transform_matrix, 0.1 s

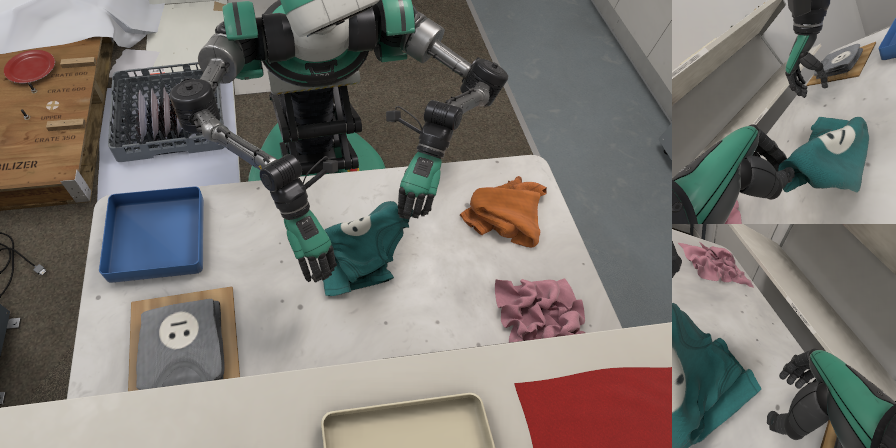R 763 -121 127, 0 0 -100, 93 36 0, 48, tips 15 15 124, 21 79 125, 4 79 125, -12 79 121, -28 82 109. L 684 92 143, 17 -12 -98, -81 55 -21, 0, tips 18 -42 123, 16 -58 126, 4 -53 124, -12 -49 122, -27 -51 109. Base. Camera 1276 -202 1093, -52 12 -85, 20 98 2
right matrix: -0.363 0.932 0.000 0.763 0.932 0.363 -0.005 -0.121 -0.004 -0.002 -1.000 0.127; gripper: 0.048; thumb: 0.015 0.015 0.124; index: 0.021 0.079 0.125; middle: 0.004 0.079 0.125; ring: -0.012 0.079 0.121; little: -0.028 0.082 0.109
left matrix: -0.561 -0.810 0.172 0.684 -0.828 0.549 -0.116 0.092 0.000 -0.208 -0.978 0.143; gripper: 0.000; thumb: 0.018 -0.042 0.123; index: 0.016 -0.058 0.126; middle: 0.004 -0.053 0.124; ring: -0.012 -0.049 0.122; little: -0.027 -0.051 0.109
base: 0.000 0.000 0.000

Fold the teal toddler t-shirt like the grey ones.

right matrix: -0.403 0.915 -0.001 0.765 0.915 0.403 -0.005 -0.105 -0.004 -0.003 -1.000 0.126; gripper: 0.050; thumb: 0.015 0.014 0.124; index: 0.021 0.080 0.125; middle: 0.004 0.080 0.125; ring: -0.012 0.080 0.121
left matrix: -0.561 -0.810 0.171 0.684 -0.828 0.549 -0.116 0.092 0.000 -0.207 -0.978 0.142; thumb: 0.019 -0.068 0.109; index: 0.020 -0.037 0.117; middle: 0.004 -0.047 0.121
